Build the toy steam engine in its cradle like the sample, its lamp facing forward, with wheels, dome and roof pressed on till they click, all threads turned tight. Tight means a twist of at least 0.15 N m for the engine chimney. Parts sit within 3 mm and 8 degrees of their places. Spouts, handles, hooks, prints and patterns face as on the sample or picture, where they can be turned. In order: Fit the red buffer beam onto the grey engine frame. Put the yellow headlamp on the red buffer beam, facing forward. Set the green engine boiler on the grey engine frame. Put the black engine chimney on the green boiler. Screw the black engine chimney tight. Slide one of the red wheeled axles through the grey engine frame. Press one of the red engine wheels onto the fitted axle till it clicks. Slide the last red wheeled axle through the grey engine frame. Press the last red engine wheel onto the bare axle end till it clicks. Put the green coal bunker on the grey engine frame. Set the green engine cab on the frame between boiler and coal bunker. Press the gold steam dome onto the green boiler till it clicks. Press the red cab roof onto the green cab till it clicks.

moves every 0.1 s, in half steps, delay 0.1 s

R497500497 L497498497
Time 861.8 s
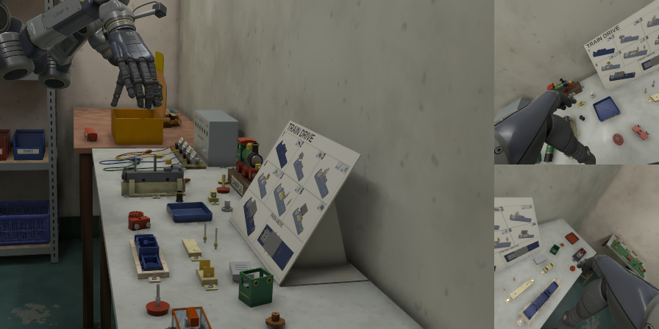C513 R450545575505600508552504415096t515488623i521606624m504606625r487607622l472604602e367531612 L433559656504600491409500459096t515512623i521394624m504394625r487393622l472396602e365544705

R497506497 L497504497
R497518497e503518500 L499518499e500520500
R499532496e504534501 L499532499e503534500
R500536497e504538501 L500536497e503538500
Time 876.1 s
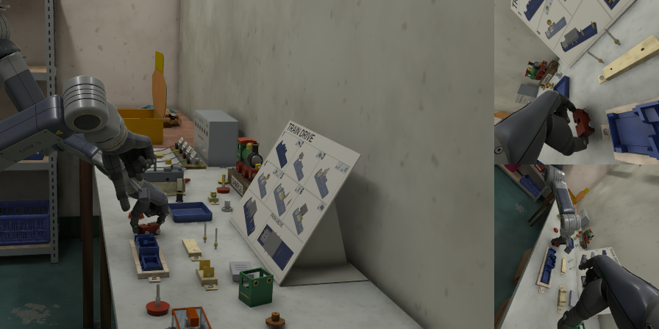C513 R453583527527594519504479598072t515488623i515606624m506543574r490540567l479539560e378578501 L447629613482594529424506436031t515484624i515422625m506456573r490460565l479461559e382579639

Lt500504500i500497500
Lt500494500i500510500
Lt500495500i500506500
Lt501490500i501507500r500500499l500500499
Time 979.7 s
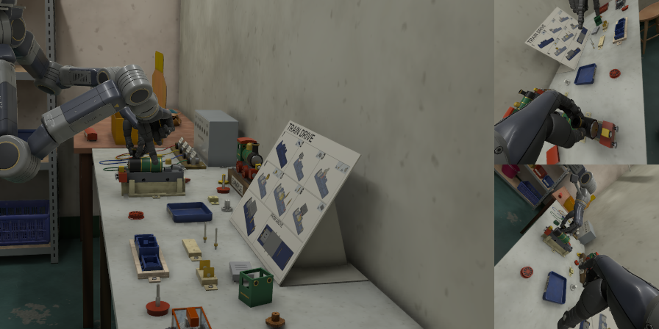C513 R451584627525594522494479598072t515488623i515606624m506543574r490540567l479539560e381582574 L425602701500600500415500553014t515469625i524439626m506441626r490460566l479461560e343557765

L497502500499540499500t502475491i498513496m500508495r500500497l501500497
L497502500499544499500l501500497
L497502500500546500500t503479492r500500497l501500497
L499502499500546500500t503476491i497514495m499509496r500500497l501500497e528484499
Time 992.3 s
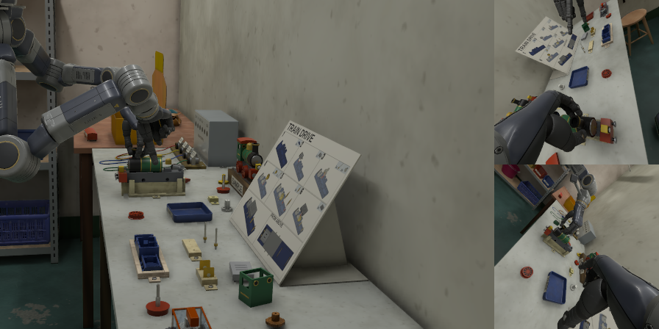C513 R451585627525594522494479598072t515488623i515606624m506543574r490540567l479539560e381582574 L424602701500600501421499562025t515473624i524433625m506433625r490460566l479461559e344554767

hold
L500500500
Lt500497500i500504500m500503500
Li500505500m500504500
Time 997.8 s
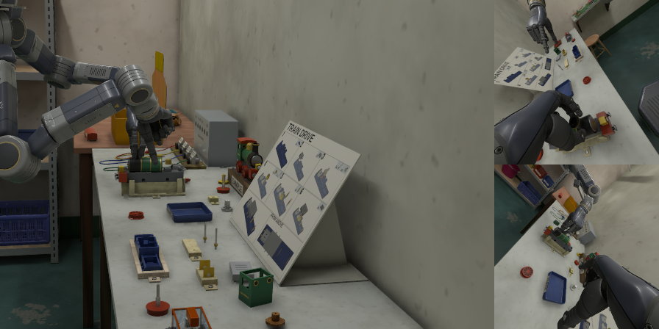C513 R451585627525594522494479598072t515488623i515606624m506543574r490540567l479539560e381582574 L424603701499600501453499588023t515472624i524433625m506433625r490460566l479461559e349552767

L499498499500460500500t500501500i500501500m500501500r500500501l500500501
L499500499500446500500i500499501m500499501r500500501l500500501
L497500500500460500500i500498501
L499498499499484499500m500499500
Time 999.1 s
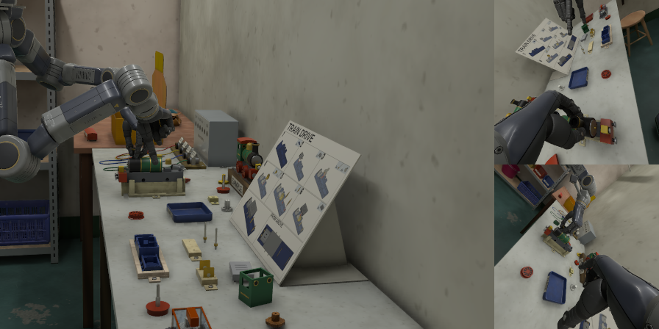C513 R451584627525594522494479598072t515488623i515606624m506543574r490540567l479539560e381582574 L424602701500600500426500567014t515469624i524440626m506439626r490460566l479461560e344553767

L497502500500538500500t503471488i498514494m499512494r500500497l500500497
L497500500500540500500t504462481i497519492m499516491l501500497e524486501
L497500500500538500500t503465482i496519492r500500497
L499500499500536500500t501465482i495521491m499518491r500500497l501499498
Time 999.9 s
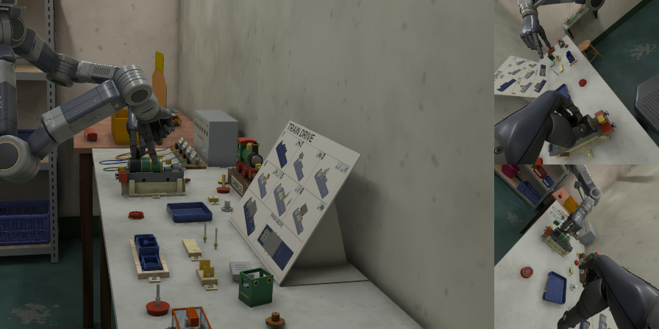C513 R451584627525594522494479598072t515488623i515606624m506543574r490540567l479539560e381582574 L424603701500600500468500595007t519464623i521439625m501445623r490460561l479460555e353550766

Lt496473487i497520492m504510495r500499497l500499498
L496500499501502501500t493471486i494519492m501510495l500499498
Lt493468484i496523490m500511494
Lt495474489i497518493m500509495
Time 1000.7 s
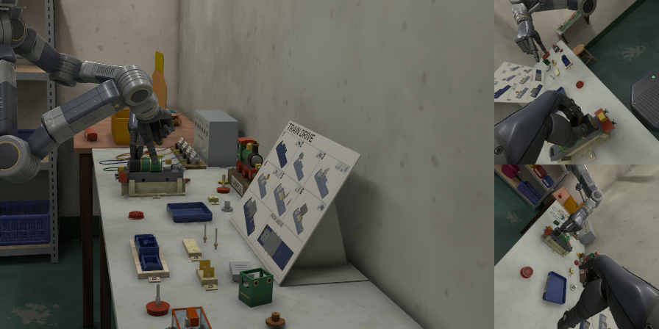C513 R451584627525594522494479598072t515488623i515606624m506543574r490540567l479539560e381582574 L425603702500600500477500597010t522466623i524439626m505443624r491459557l478459552e355550766

Lt500504500i499496500m500496500
Lt496508501i500494500m501490501r500500503l501502502
Lt495506501i500496500m501488502r500500504l501502503
Lt494504501m502489502r500501503l501502503
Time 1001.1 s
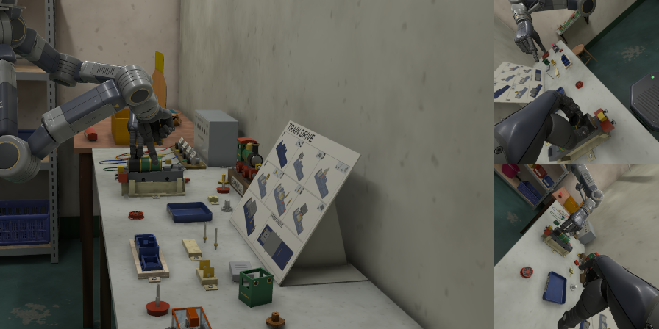C513 R451585627525594522494479598072t515488623i515606624m506543574r490540567l479539560e381582574 L424603702500600500477500597020t522471624i523433626m505439624r491459558l478460553e355550766

Lm501496501r499500502l500499504
Li500501500m501501500r499500502l500499503
Lt499500500m500503500r500500502l500500503
Lr500500502l500500502
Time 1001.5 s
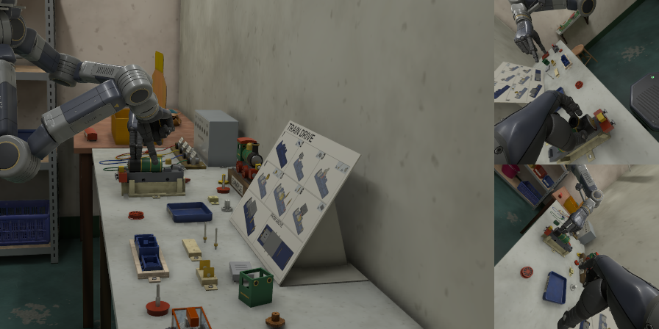C513 R451584627525594522494479598072t515488623i515606624m506543574r490540567l479539560e381582574 L424603701500600500477500597029t516475625i524431626m506429626r490460562l479460557e355550766

Lr500500502
Lr500500502l500500501
Lt499503500i500496500m500497500
Lt499504500r500500501
Lm500497500
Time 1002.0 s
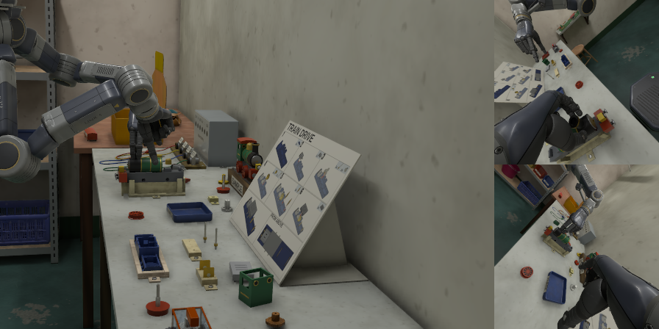C513 R451584627525594522494479598072t515488623i515606624m506543574r490540567l479539560e381582574 L424603701500600500477500597029t515475625i524431626m506431626r490460565l478461560e355550765

hold
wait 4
L497496500
L497480500
L499462499500496500500e504478510
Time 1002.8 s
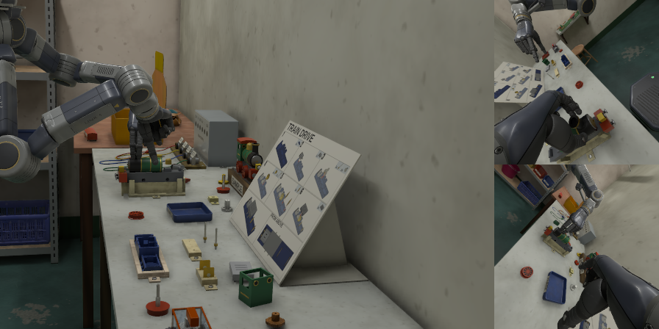C513 R451585627525594522494479598072t515488623i515606624m506543574r490540567l479539560e381582574 L424603701500600500477500597035t515479625i524428626m506428626r490460566l478461560e355550766

L499452499499480504500
L500450500497462509500
L499454501495450511500
L500460503492444511500e480480515
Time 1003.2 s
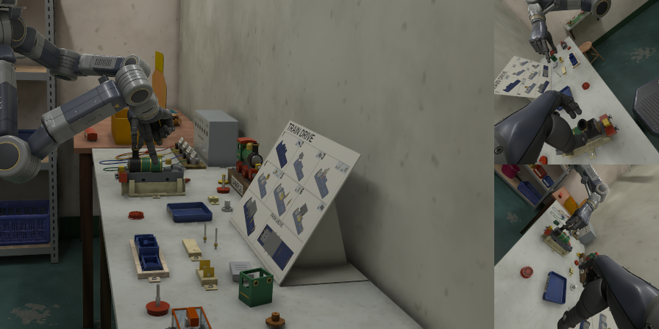C513 R451585627525594522494479598072t515488623i515606624m506543574r490540567l479539560e381582574 L424593701496600499462499593035t515479625i524428626m506428626r490460566l478461560e354545768

L499468501490444510500
L499478501490448510500
L500488500493462507500
L499498499496476504500
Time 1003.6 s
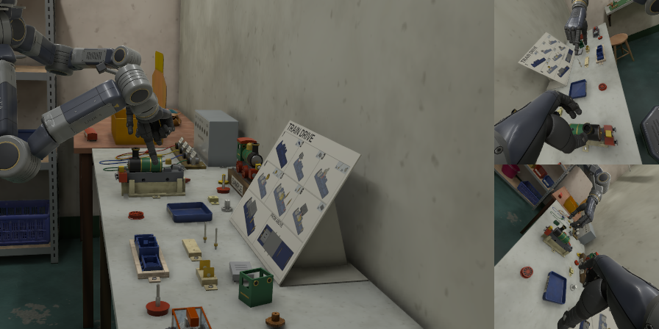C513 R451584627525594522494479598072t515488623i515606624m506543574r490540567l479539560e381582574 L424586702490599490428500569035t515479625i524428626m506428626r490460566l478461560e349542771

hold
L497500500
L497500500500500500500
hold
hold
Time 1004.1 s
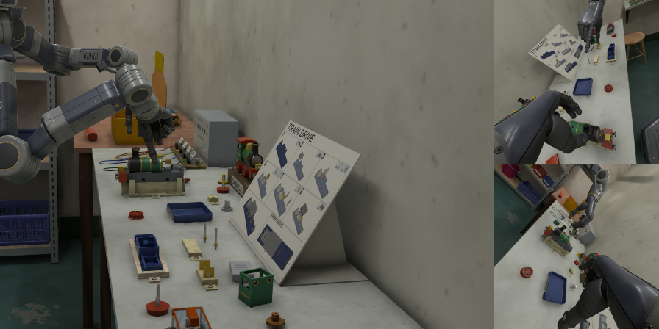C513 R451585627525594522494479598072t515488623i515606624m506543574r490540567l479539560e381582574 L424586702489599487421500561035t515479625i524428626m506428626r490460566l478461560e348542771

B501494495
L499498499 B504483485
B506471474
B508461466
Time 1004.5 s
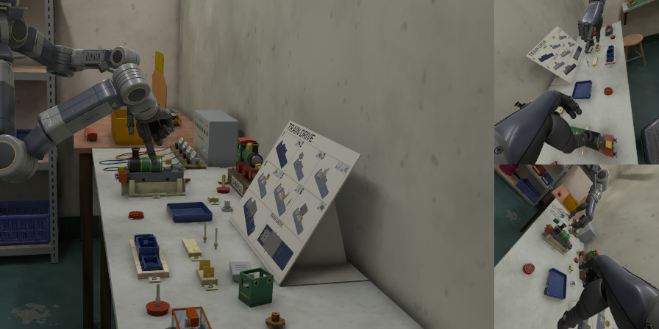C513 R451584620526594520497480598072t515488623i515606624m506543574r490540567l479539560e381582570 L427586696489598486423500563035t515479625i524428626m506428626r490460566l478461560e352542768

B509451458
B510443452
B510440448
B510439446
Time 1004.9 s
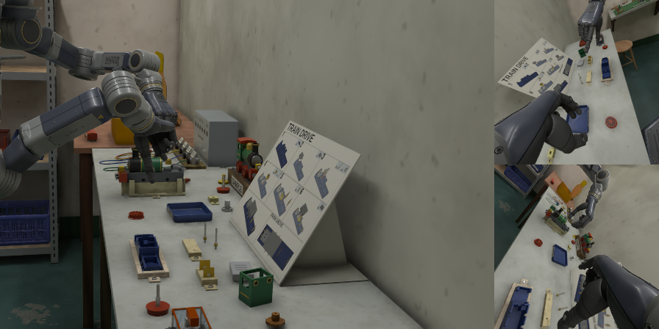C513 R457585581528595517511479597072t515488623i515606624m506543574r490540567l479539560e380582544 L444586658487598489432499573035t515479625i524428626m506428626r490460566l478461560e376542744

B510439445
B510441447
B509445452
B509452458
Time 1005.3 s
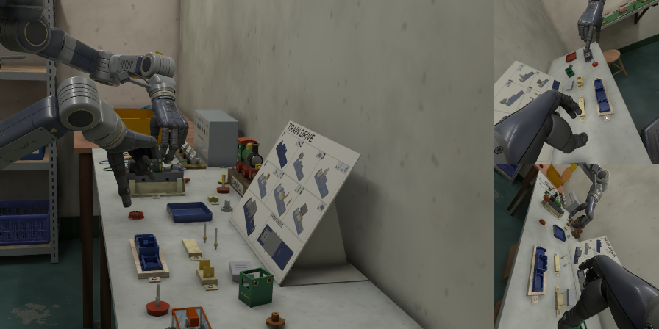C513 R454585534531594513527479594072t515488623i515606624m506543574r490540567l479539560e372582511 L454586613486599491445499584036t515479625i524428626m506428626r490460566l478461560e402542709

B508461465
B506472474
B503483485
hold
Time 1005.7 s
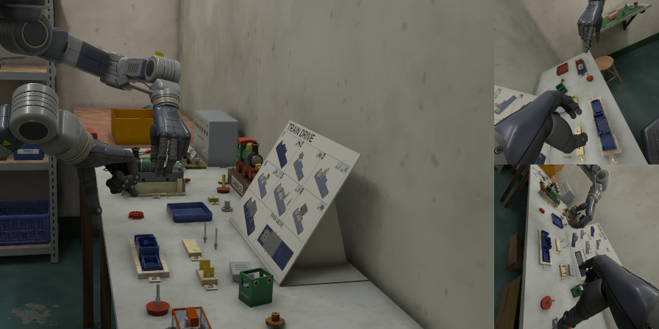C513 R450585506532594510536479591072t515488623i515606624m506543574r490540567l479539560e365582489 L457586585485599493454499589036t515479625i524428626m506428626r490460566l478461560e416542683

hold
hold
hold
hold
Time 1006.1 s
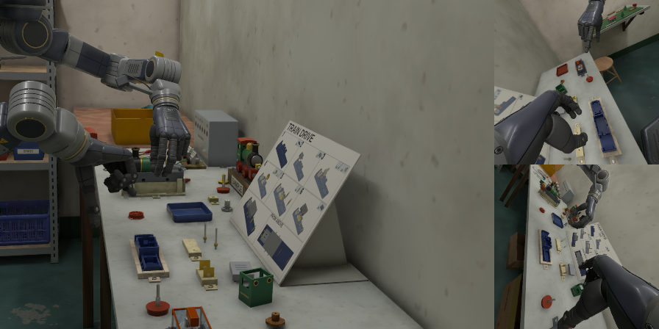C513 R449584507532594509536479591072t515488623i515606624m506543574r490540567l479539560e364582488 L457586586485599492454500589036t515479625i524428626m506428626r490460566l478461560e416542681

hold
hold
hold
hold
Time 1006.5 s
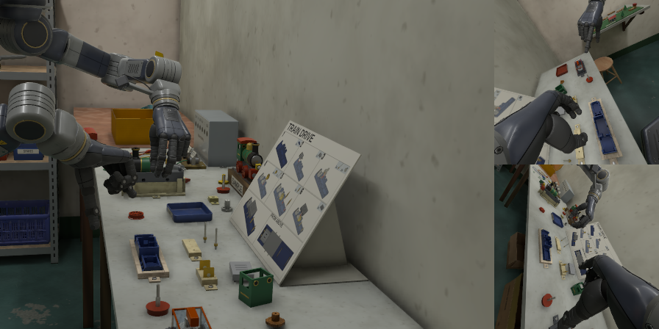C513 R449585506532594509536479591072t515488623i515606624m506543574r490540567l479539560e364582487 L457586585485599493454499589036t515479625i524428626m506428626r490460566l478461560e417542681

hold
R496498493t500505501i500496501 L501504484500498500500t500503500i500496500m500496500
R493496485t500512501i500489501 L504510465499496501500t500509500i500490500m500490500
R490492473t500512501i500488501 L509518436499490501500t500509500
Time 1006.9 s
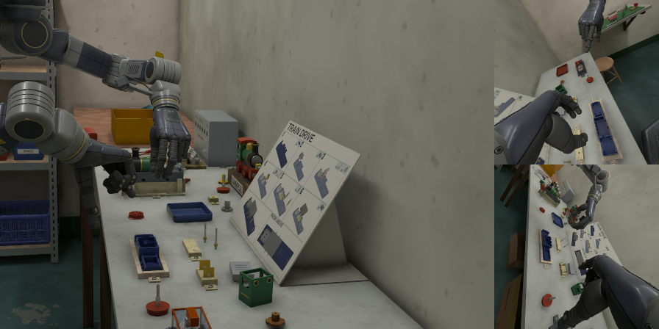C513 R449584506532594509536479591067t515491624i515603625m506543574r490540567l479539560e364582487 L457587583485599492453500588039t515480625i524426626m506426626r490460566l478461560e418542680

R487490465t500513500i500487500 L515522412499486501500
R485488461t500512500i500487500 L516526399497484503500e559508421
R484486459t500504500i500495500 L516526394497482503500e555508417
R482486458t500512500i500488500m500500498r500500498l500500498 L518526392497482503500e548512410
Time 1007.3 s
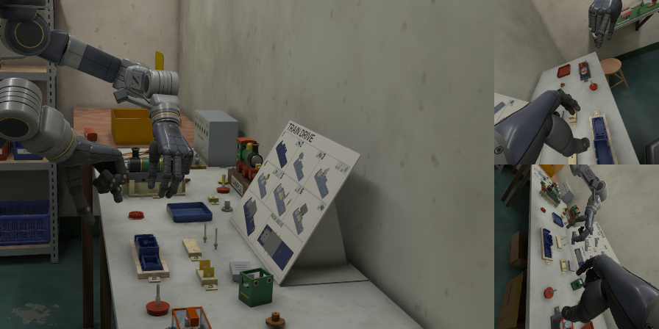C513 R446582498532594509536479591042t515507624i516585625m506543574r490540567l479539560e363581485 L461592563483598489444499583054t515488625i524418626m506418626r490460566l478461560e428545667

R482486458t500503500i500497500m500500501r500500499l500500499 L518528392494480503500e539514404
R484488459t500511499i500489499m500500499r500500498l500500499 L518528392494480503500e531514402
R485492458t500499500i500503500m500500501r500500501l500500501 L519530394496480501500e522514399
R485498461 L518534395496478501500e515512395
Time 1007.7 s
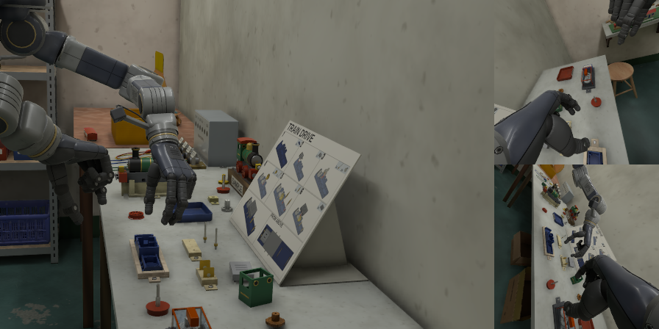C513 R443580488532594509536479591030t515515624i515577625m506543573r490540565l479539559e362579481 L464599538481597484433499574055t515488625i524418626m506418626r490460566l478461560e437547646

R485504466 L518536398496478501500e505512394
R490508479 L517540408494478503500e497514400
R496510493 L513546421493480502500e488514411
L510540449494486500500
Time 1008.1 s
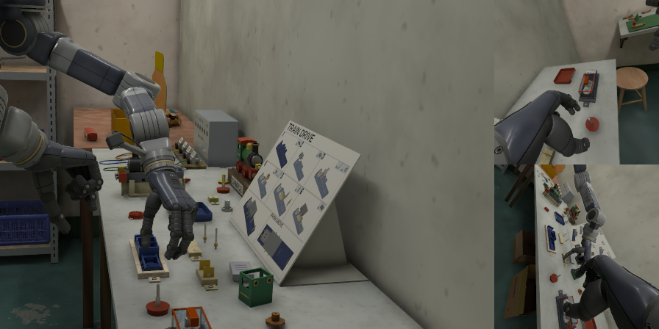C513 R440581481532594510536479591036t515512624i515582625m506543574r490540566l478539559e361577480 L468608516482596479422499563055t515488625i524418626m506418626r490460566l478461560e438550623

L505530477497490500500
L501514496
L500502503499498499500
L500498503
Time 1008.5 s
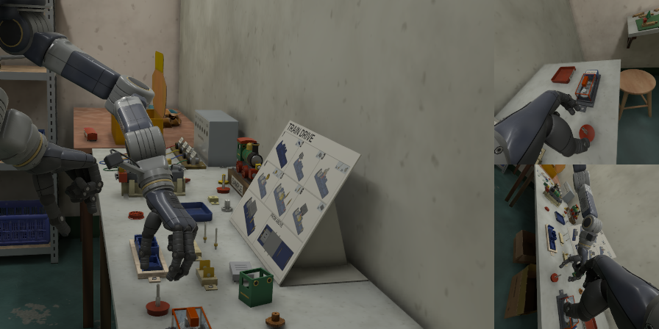C513 R441582482532594509536479591036t515512624i515582625m506543574r490540566l478539559e361578480 L469613511483596476418499558055t515488625i524418626m506418626r490460566l478461560e435552614

hold
hold
Lt500503500i499497500m499505498
Lt500510501i497489501m499519489
Lt500518500i494481500m499532471
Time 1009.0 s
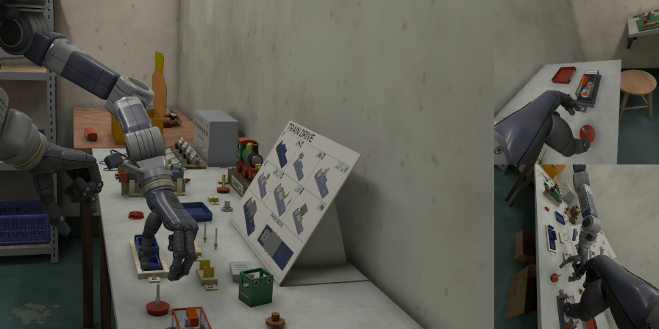C513 R441582482532594509536479591036t515512624i515582625m506543574r490540566l478539559e361578480 L469613511483596476418500558056t515489625i523416626m506422624r490460566l478461560e435552614

Lt501520498i494481497m500531458
Lt501514497i495488497m501516464
Lm501506479
Lm501501492
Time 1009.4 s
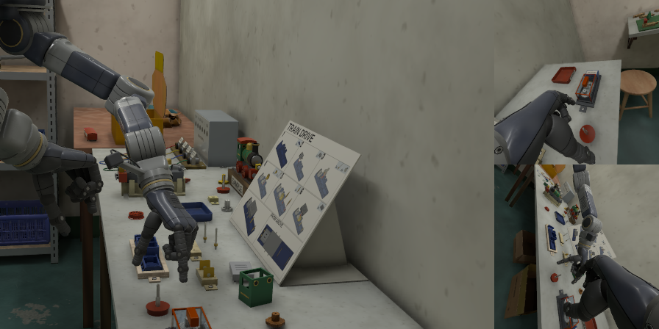C513 R441582482532594509536479591036t515512624i515582625m506543574r490540566l478539559e361578480 L469613511483596476418500558070t515510623i516395624m506455580r490460566l478461560e435552614

Lt500501500m500501497
hold
Lm500500499
hold
Le489520497
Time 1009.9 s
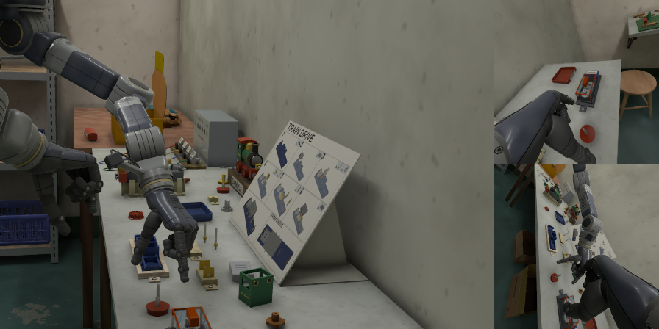C513 R441582482532594509536479591036t515512624i515582625m506543574r490540566l478539559e361578480 L469613511483596476418500558072t515512623i516394624m506456575r490460566l478461560e435552614

Le480534495
L496500501e476536493
Le477534492
Le477532492
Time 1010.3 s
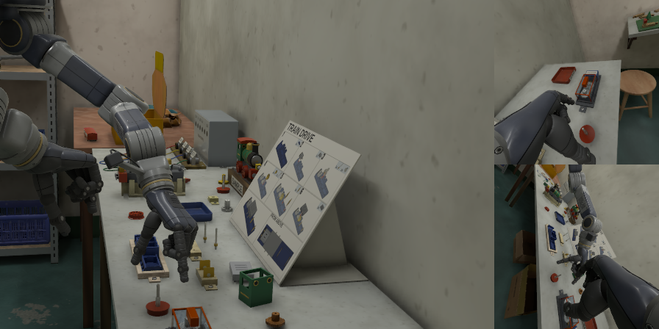C513 R441582482532594509536479591036t515512624i515582625m506543574r490540566l478539559e361578480 L469613510483596476418500558072t515512623i516394624m506456574r490460566l478461560e432558613

hold
hold
R497500503 Lt500498501i500501501
L499504504t500486502i500509502
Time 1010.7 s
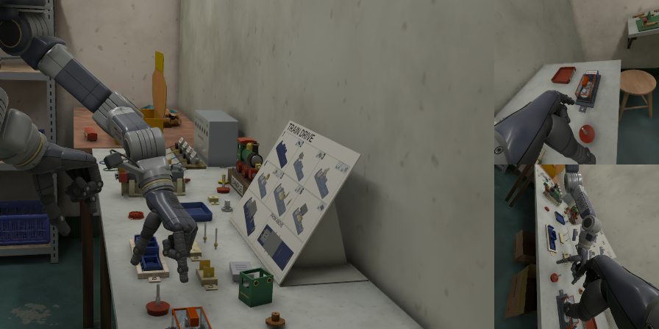C513 R441582482532594509536479591036t515512624i515582625m506543574r490540566l478539559e361578480 L469613510483596476418500558072t515512623i516394624m506456574r490460566l478461560e429562613

L499514504t500484501i500512501
R499498501 L499526504t500488500i499512500
L499536501t500494500
L497542503i500510499
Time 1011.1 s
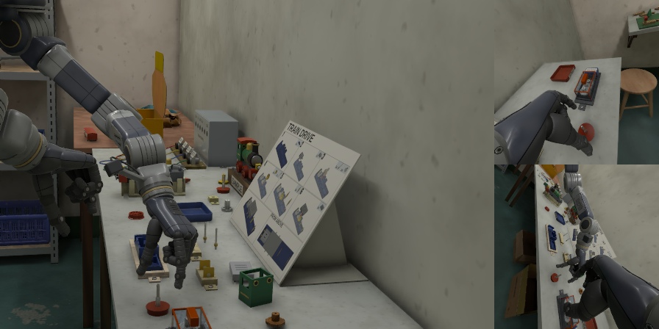C513 R440582482532594509536479591036t515512624i515582625m506543574r490540566l478539559e361578480 L469617511483596476418500558051t515498626i515408626m506456574r490460566l478461560e428563612

L497542503t500498498i500506500
L500542503500500497500t500492499i500506500
L500538503t500496500i500506500
L499528501t501483499i502520498m500500497r500500498l501500498
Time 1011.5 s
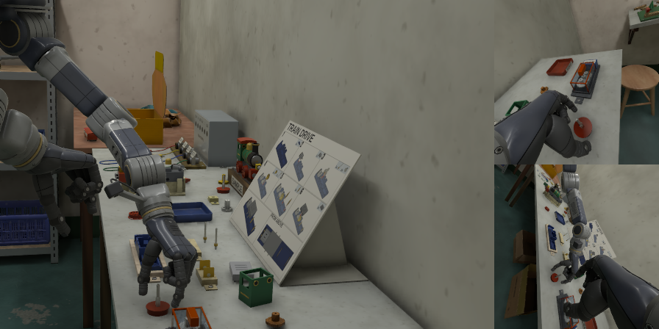C513 R440582481532594509536479591036t515512624i515582625m506543574r490540566l478539559e361578480 L469628511484596476418500558040t515491624i515417625m506456574r490460566l478461560e426565610

L499516501t500498500i500503500m500500499r500500501l501500500
L497506503i499495501m500500501r500500501
Lt499505500i499489501r500500501l500500501
Li500495500m500500501
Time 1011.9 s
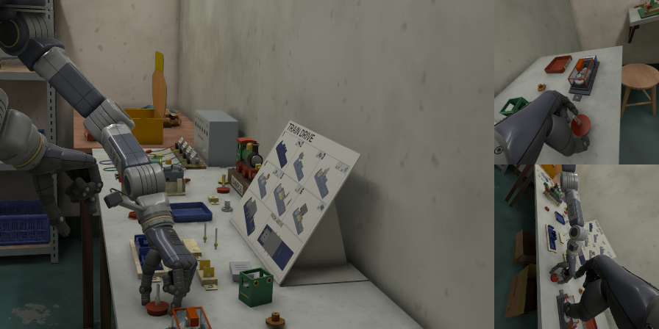C513 R440582481532594509536479591036t515512624i515582625m506543574r490540566l478539559e361578480 L469631511484596476418500558033t516486624i515421626m506456574r490460566l479461560e424566609

Lt499502500i500499500
Lt499502500
hold
Lt499491500i500508500
Lt500488500i500512500
Li500511500
Lt500497499i500504499
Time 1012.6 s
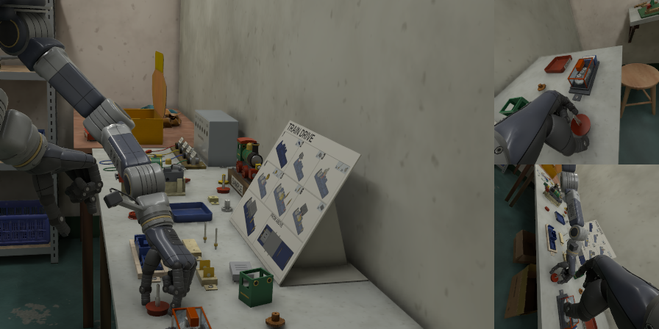C513 R440582482532594509536479591036t515512624i515582625m506543574r490540566l478539559e361578480 L469631511484596476418500558027t515483625i515425626m506456574r490460566l479461560e424566609

Lt500494499i501507499m500500498r500500498l500500498
Lt500489498i501511497m500500497r500500497
L499490501t500492499i501506499m500500497r500500497l501500497
L497474503497502497500t500491499i501506499m500500497r500500497
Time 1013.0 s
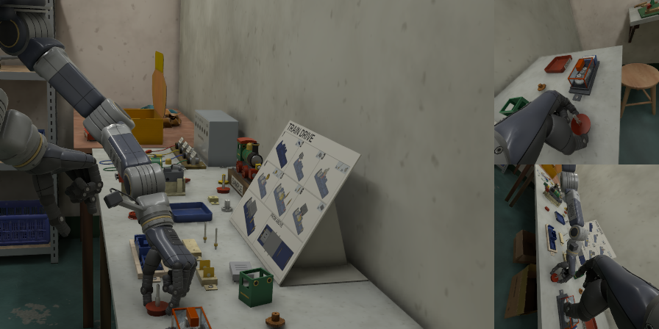C513 R440582481532594509536479591036t515512624i515582625m506543574r490540566l478539559e361578480 L469631511484596476418500558023t516481624i515429625m506456573r490460564l479461558e424566609

L496454516493508490500t500495499i500503499m500500497r500500497l501499497
L491440538488516480500t500496499m500500497r500500497
R499498510500500503500 L487432560483522475500i500504499m500500497r500499498l500500498
R503498520502502507500 L485428580477528472500t500495499i501506499m500500497r500499498l500499498e475524615
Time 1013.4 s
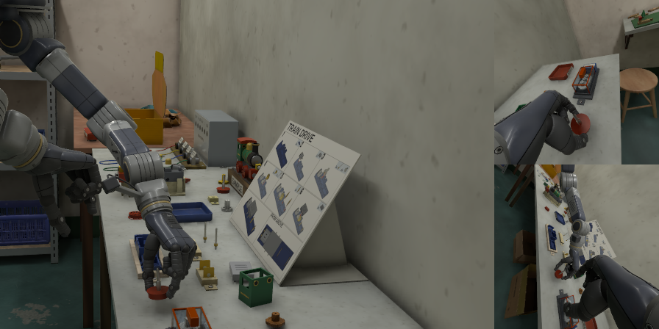C513 R441582481532594509536479591036t515512624i515582625m506543574r490540566l478539559e361578480 L469622514490596472423510562023t515480624i515428625m506456569r490460561l479460555e424569618

R513498535505508515500 L485430582477528472500t500493499i501507499m500500497e474512616
R521502553508514527500 L486438578477526475500t500492499i501508499r499499498l500499498
R525504563511518535500 L487452565478524482500t501491499i501509499m500499498r499499498
R530504567515522539500 L491462555483518486500t501490499i501510499m500499498l500499498
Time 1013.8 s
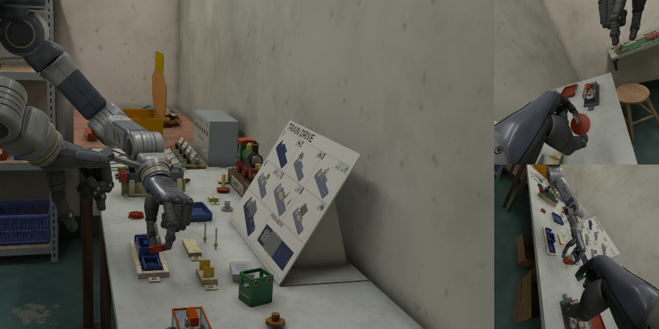C513 R443582489520597512544480588036t515512624i515582625m506543574r490540566l478539559e364577480 L467607531502590457441536572023t515480624i515428625m506456565r490459559l479459553e418573643

R531506569519524541500 L492470545486514489500r500499498
R530506570522524541500 L494474538486512492500t501488498i502512498
R528506569525522538500e534492508 L495476537487512493500r500499499
R528506566526522536500 L494476535489512492500t501490498i501510498m500500499
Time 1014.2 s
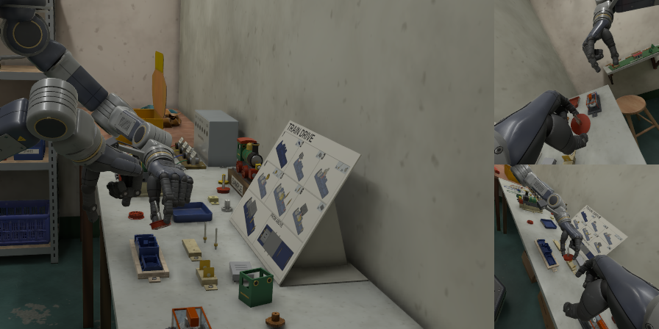C513 R449584504493597525563485576036t515512624i515582625m506543574r490540566l478539559e373575481 L466600541504584446453550573023t515480624i515429626m506455563r490458556l478458551e417568657

R527508565528524535500 L492472540486514492500t500493499i500506499
R525508563530524535500 L494466547481516490500t500495499i500505499m500500501r500500501l500501501
R522508563532524533500 L493458557476520488500t501493499i501506499m500500502r500500502l500501502e446534498
R522508563535524530500 L491452567470526488500t501492499i501508499
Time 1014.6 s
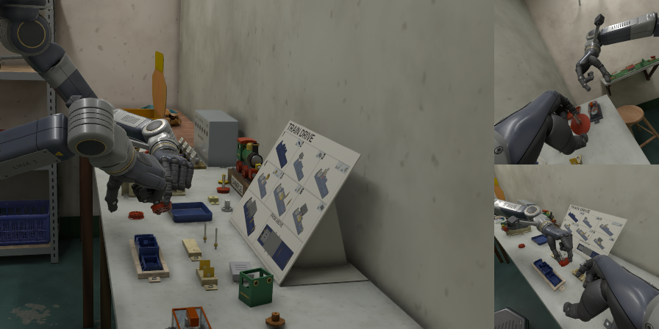C513 R455585519473584548579490561036t515512624i515582625m506543574r490540566l478539559e379575484 L465593549504577436464561571023t515480624i515428626m506455563r490457556l478458551e406574660

R522508563536524529500 L493450568466530487500t501490498i501509498r499500500l501500500
R520506563537524528500 L495454559462532488500t501489498i501510498m500500499r500500499
R518506562540526525500 L496464538466528492500t501488498i502511497r500499498l500499499
R515506562540526522500 L500478511476518496500i502512497l500499499
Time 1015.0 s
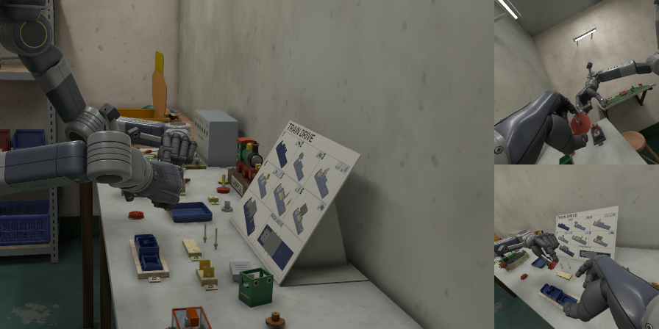C513 R461586534468559574590495543036t515512624i515582625m506543574r490540566l478539559e381579492 L464582563495558418484580558023t515480624i515429625m506455564r490458557l479459552e399579659

R511502561540524519500 L501490496487510499500m500500499
R507498559539522518500 L498496493494506500500t500491499i500508499
R502496547531518514500 L497500497t500494499i500504499m500500501r500501501
R498494531523512508500 Lm500500502l501501501
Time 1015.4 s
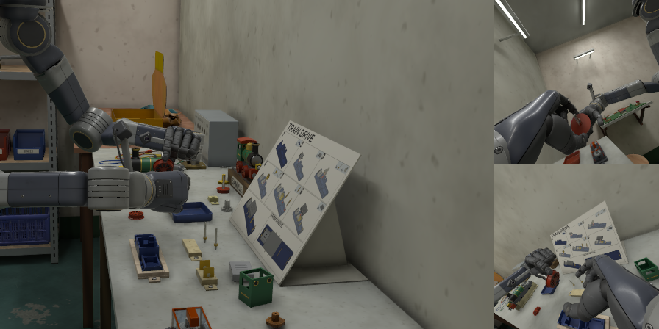C513 R465585549476529593597499525036t515512624i515582625m506543574r490540566l478539559e375585502 L464579564488547413491587548023t515480624i515429625m506455563r490457556l478458551e403578656

R497494517513508504500 Li501505499m500500503r500501502l501501502
Lt501495499
hold
R497500500
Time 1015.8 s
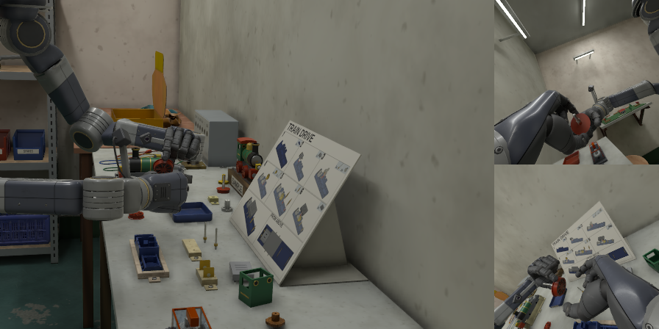C513 R465584553481517597598501519036t515512624i515582625m506543574r490540566l478539559e372587505 L464579564487547413491587548023t515480624i515428625m506455566r490458558l479459553e403578655

hold
hold
R496494507
R495490514
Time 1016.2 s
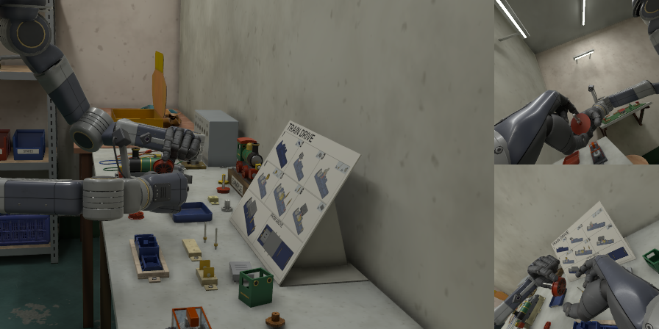C513 R465584554481518597598501519036t515512624i515582625m506543574r490540566l478539559e372587505 L464579564487547413490587548023t516480624i515428625m506455566r490458558l479459553e403578655

R492486523501500499500e497500497
R491482527
R492484523
R493488516
